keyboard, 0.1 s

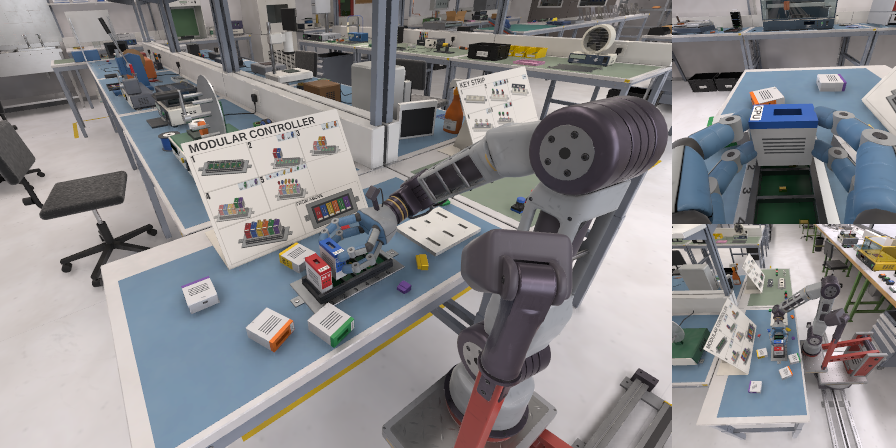R -16 439 555, -79 26 -55, -57 0 82, 51, tips 18 -34 146, 18 34 146, -18 33 146, -18 -34 146. Base. Camera 520, -2 55 83, 100 4 0

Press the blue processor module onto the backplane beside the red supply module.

> a2 f3 s1 x15
